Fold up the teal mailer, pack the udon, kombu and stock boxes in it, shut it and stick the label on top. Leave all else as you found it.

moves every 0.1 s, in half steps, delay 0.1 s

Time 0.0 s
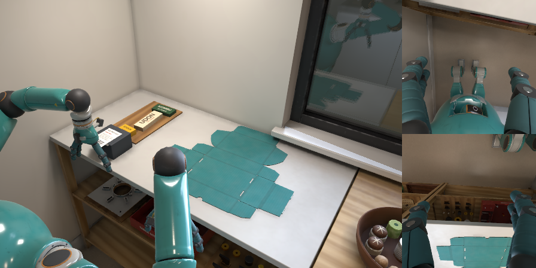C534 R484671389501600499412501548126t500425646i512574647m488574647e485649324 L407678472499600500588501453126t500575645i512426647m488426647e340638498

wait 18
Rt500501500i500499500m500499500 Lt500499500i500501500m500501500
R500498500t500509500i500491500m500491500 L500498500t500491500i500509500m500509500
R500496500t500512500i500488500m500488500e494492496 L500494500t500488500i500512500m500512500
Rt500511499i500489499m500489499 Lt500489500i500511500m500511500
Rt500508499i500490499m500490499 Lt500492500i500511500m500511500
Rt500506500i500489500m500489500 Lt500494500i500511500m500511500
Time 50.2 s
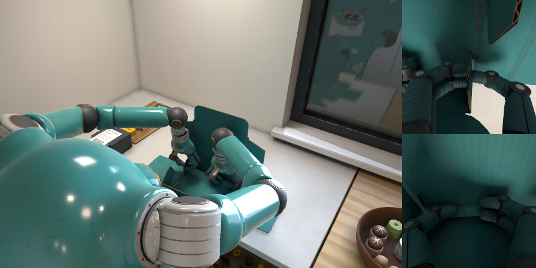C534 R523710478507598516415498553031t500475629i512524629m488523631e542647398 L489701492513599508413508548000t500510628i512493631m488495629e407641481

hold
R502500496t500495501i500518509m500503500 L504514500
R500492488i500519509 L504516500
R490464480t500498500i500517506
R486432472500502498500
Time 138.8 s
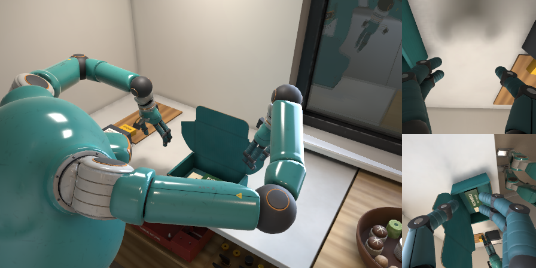C534 R543653443482596519422498438032t500475646i512524647m488524647e535620363 L458679514512598517418500558087t500553646i512449647m488450647e389622540

L457510623490502508500t500501500
L441512613490504508500
L419516597490504508500e422464493
L403520583490504508500
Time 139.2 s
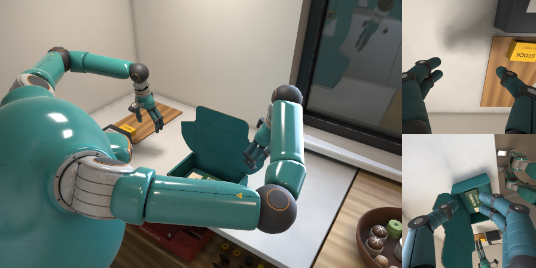C534 R543653443482596519422498438032t500475646i512524647m488524647e535620363 L449681537507599510420500559089t500554646i512447647m488448647e371616541

L397522571490504508500
L399522561490504508500
L423516547492502506500
L450510531494500504500
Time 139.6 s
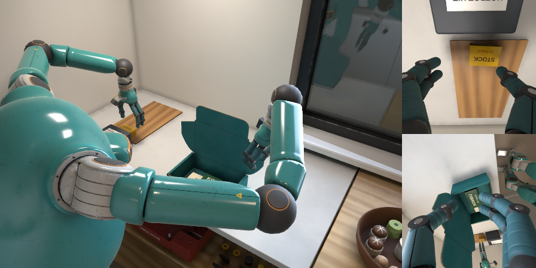C534 R543653443482596519422498438032t500475646i512524647m488524647e535620363 L427686553502600502421500562090t500554646i512447647m488447647e355609538

L476504514
hold
L500500500
hold
L500502500t500496500i500503500m500504500
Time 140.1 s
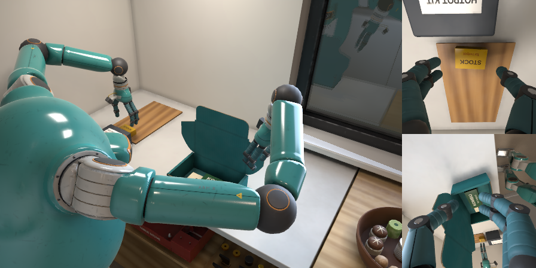C534 R543653443482596519422498438032t500475646i512524647m488524647e535620363 L421687557500600500421500562090t500554646i512447647m488447647e352607537

L500512500i500501500m500502500
L500526502t500493500i500504500m500504500
L498542504t500501500i500500499m500501500
L498554504t500498500i500503500m500503500
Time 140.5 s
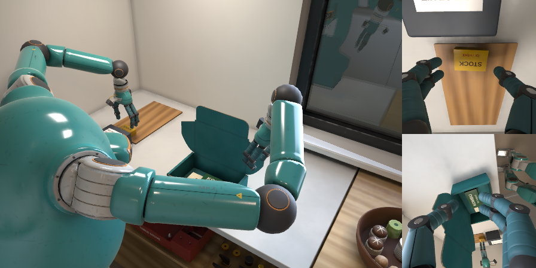C534 R543653443482596519422498438032t500475646i512524647m488524647e535620363 L421691557500600500421500562082t500549646i512450647m488450647e353609537

L500552500t500501500i500501500m500501500
L500544500t500498500i500503500m500503500
L498530500t500501500i500501500m500499500
L500516500m500499500
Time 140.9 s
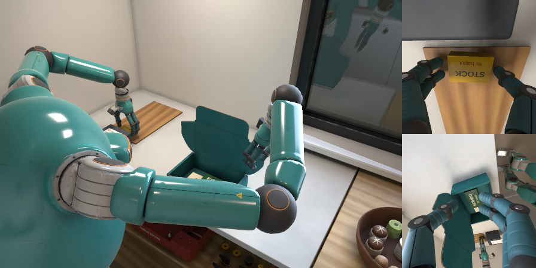C534 R543653443482596519422498438032t500475646i512524647m488524647e535620363 L420700558500600500421500562081t500549646i512451647m488452647e354614538

Li500499500
L500502500
Lt500496500i500504500m500504500
Lt500495500i500505500m500505500
Li500505500
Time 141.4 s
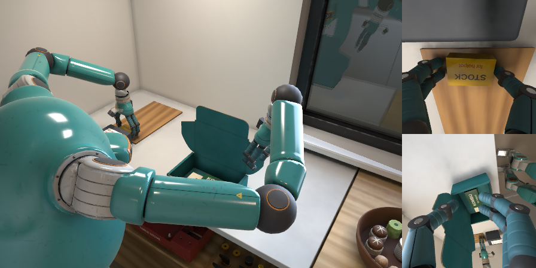C534 R543653443482596519422498438032t500475646i512524647m488524647e535620363 L420702558500600500421500562078t500548646i512453647m488453647e355615538

Li500505500m500505500
Lt500498500i500505500m500505500
Li500505500m500505500
Lt500497500i500505500m500505500
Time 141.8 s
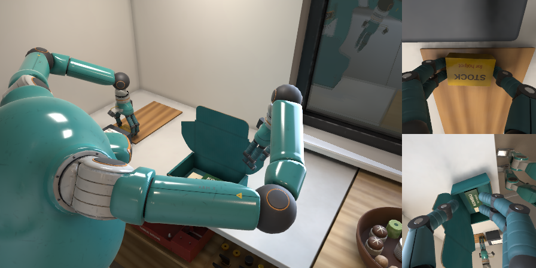C534 R543653443482596519422498438032t500475646i512524647m488524647e535620363 L420702558500600500421500562069t500545646i512459647m488459647e355615538

Lt500501500i500505500m500505500
Lt500498500i500501500m500501500
Lt500494500i500503500m500502500
Lt500490499i500505499m500504499
Lt500490499m500506499
Lt500490499i500507499m500508499
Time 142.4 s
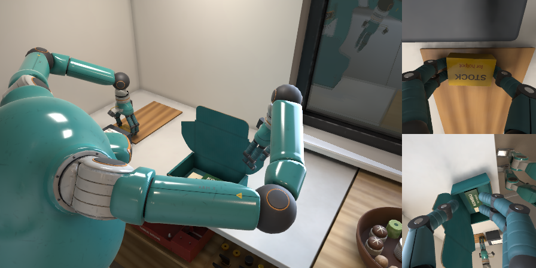C534 R543653443482596519422498438032t500475646i512524647m488524647e535620363 L420702558500600500421500562065t500544646i512461647m488461647e355615538

Li500508499
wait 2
L500490500
L502478500
L508460496500506500500
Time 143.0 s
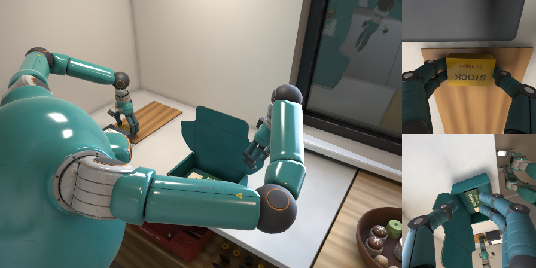C534 R543653443482596519422498438032t500475646i512524647m488524647e535620363 L420701558500600500421500562064t500543646i512461646m488461647e354615538

L518446490500512500500
L538442478500526500500
L558450463500538500500
L575460453500550500500e552506513
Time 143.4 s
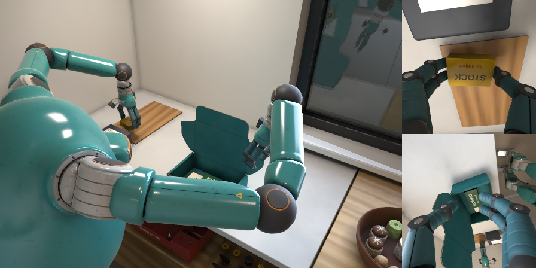C534 R543653443482596519422498438032t500475646i512524647m488524647e535620363 L426690554500600500431500572064t500543646i512461646m488462647e355612538

L585468449500556500500
L587470445500560500500
L583474439498560502500
L573476425500558500500
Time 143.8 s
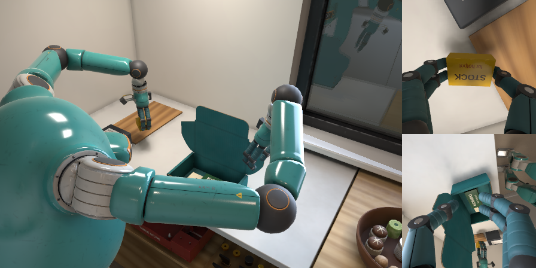C534 R543653443482596519422498438032t500475646i512524647m488524647e535619363 L444683543500600500467500594064t500543646i512461646m488462647e368614541

L561482409500556500500
L547486391500554500500
L537490382498552500500
L535494378498550500500e570512493
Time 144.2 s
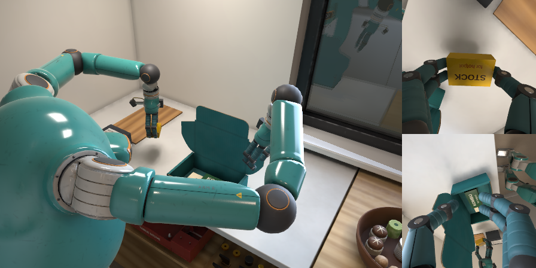C534 R543653443482596519422498438032t500475646i512524647m488524647e535619363 L456679522500600501508499600064t500543646i512461646m488462647e383618541

L539496382500548500500e582512487
L555498397500540500500e594516479
L573500413498532500500
L589506427498524500500
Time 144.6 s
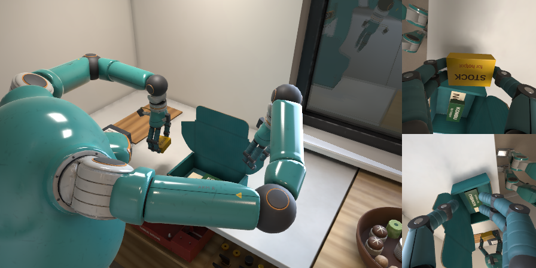C534 R543653443482596519422498438032t500475646i512524647m488524647e535619363 L466679498500600500540500592064t500543646i512461646m488462647e401621538

L601506439500518498500
L601506445500516500500
L593506451500514500500
L570506463500510498500
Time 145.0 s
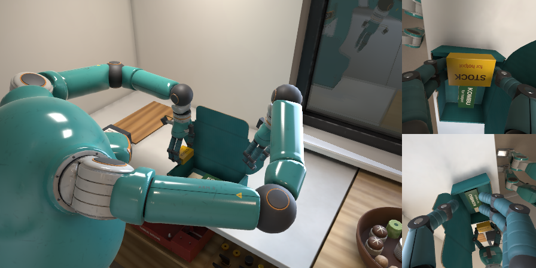C534 R543653443482596519422498438032t500475646i512524647m488524647e535619363 L485680486499600500552500586064t500543646i512461646m488462647e424624528

L546502475500506498500
L522500490
L506500498
hold
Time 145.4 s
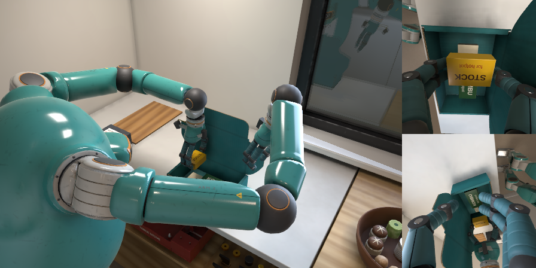C534 R543653443482596519422498438032t500475646i512524647m488524647e535619363 L496681480500600500556500583064t500543646i512461646m488462647e434624520

hold
L498512500
L496526500
L494548500500502500500
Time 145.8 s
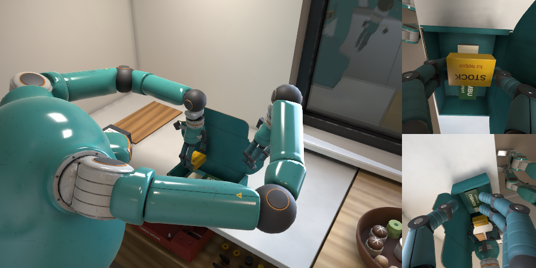C534 R543653443482596519422498438032t500475646i512524647m488524647e535619363 L496682480500600500556500583064t500543646i512461646m488462647e433625520

L494562500
L496560500
L500546500
L500530500
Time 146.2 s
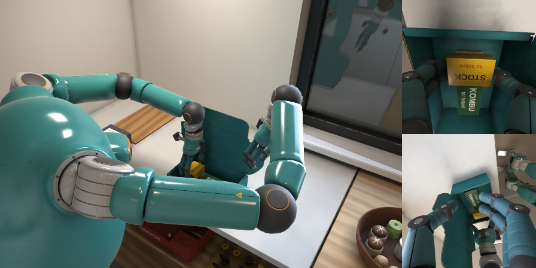C534 R543653443482596519422498438032t500475646i512524647m488524647e535620363 L495695480500600500557500582064t500543646i512461646m488462647e432631519

L500516498t500493500i500506500m500506500
L500506500t500498500i500502500m500502500
Lt500501500i500499500m500499500
Lt500502500i500498500m500498500
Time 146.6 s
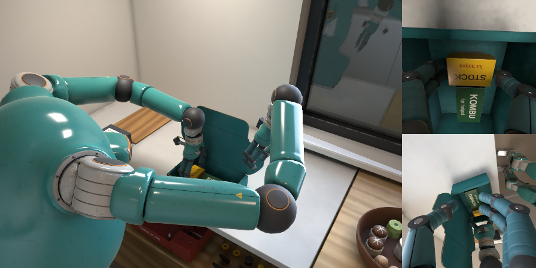C534 R543653443482596519422498438032t500475646i512524647m488524647e535619363 L495698480500600500557500582066t500544646i512461647m488461647e432633519

Lt500503500i500497500m500497500
Lt500504500i500496500m500496500
Lt500504500i500494500m500494500
Lt500501500
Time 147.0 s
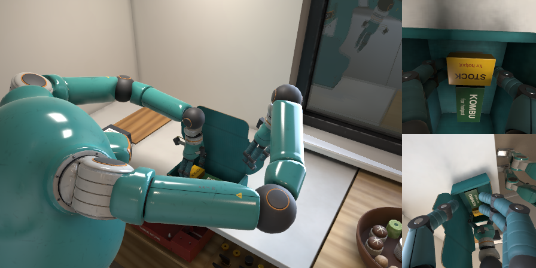C534 R543653443482596519422498438032t500475646i512524647m488524647e535619363 L495698480500600500557500582072t500547646i512458647m488458647e432633519

hold
hold
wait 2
L500486500
L498470500
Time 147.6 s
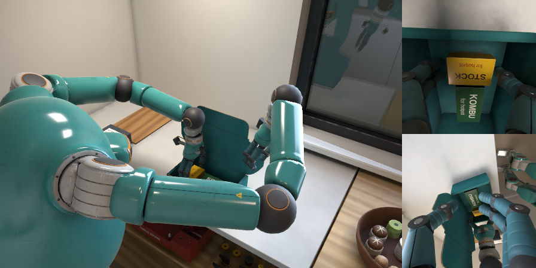C534 R543653443482596519422498438032t500475646i512524647m488524647e535619363 L495698480500600500557500582078t500548646i512454647m488454647e432633519

L494446502
L488428504498500498500t500495500i500504500m500504500
L472420512496500496500t500487500i500512500m500512500e472456534
L452422519496500494500i500512500
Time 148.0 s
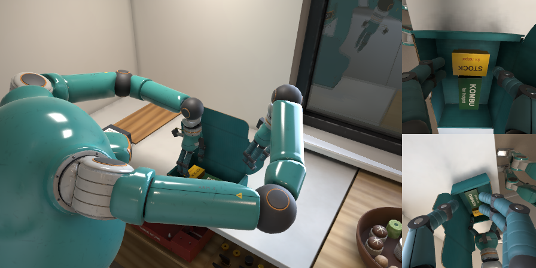C534 R543653443482596519422498438032t500475646i512524647m488524647e535619363 L494687480501600500557500582076t500547646i512454647m488454647e431628521

L440426523494500492500t500489500i500512500m500512500
L438434523494500492500t500488500i500512500m500512500
L450450519494500494500t500498500i500501500m500501500
L468468512496500496500t500495499i500504499m500504499
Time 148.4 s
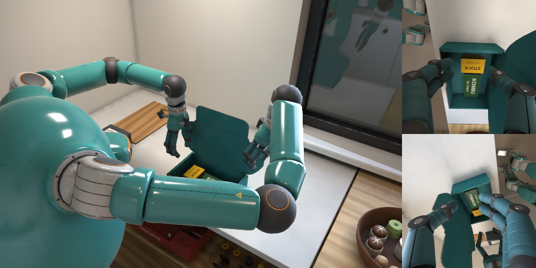C534 R543653443482596519422498438032t500475646i512524647m488524647e535619363 L482671485507600496557499582046t500532646i512469647m488469647e419620531

L486486506t500495500i500505500m500505500
L496496502i500505500
Lt500497500i500504500m500504500
Lt500496499m500503499
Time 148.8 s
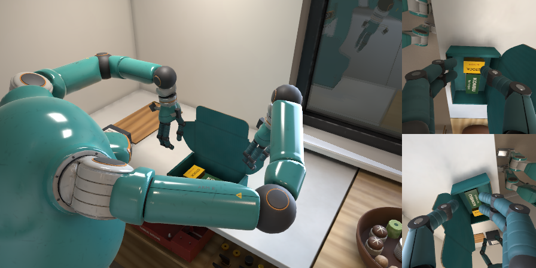C534 R543653443482596519422498438032t500475646i512524647m488524647e535619363 L478667486509599494557500582035t500526646i512474646m488474647e414618534

Lt500499500m500501500
B499497503
Lt500501500 B497492508
B494485513
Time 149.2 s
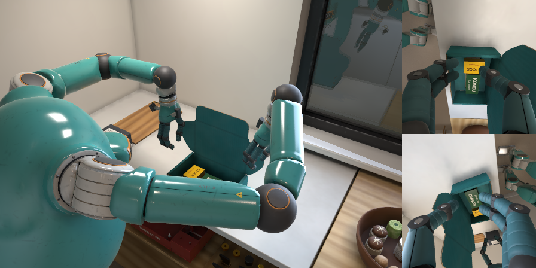C534 R543653444482596519422498437032t500475646i512524647m488524647e535619363 L477667486509599494556500583032t500525646i512476646m488476647e413618534

B492480517
B491475522
B490471526
B489468529
